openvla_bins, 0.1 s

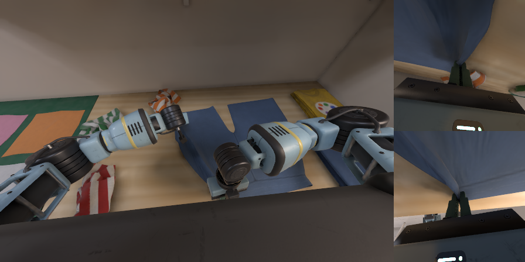R 96 232 454, 6 76 64, 97 -20 15, 6. L -105 -40 648, -12 2 99, -97 20 -13, 3. Base. Head -6 54. Camera 1301, 0 -58 -81

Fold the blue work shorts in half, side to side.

128 127 126 128 128 128 12 128 126 126 128 128 128 0 128 128 128 128 128
